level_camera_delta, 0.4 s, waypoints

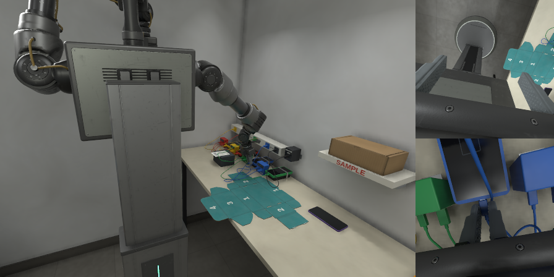R 305 606 1313, 28 95 13, 42 0 -91, 12. L -270 14 948, 0 100 0, 91 0 41, 110. Base. Camera 653, 1 32 95, 100 -3 0

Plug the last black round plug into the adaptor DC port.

R504500502500499500488 L500500500 B500500500
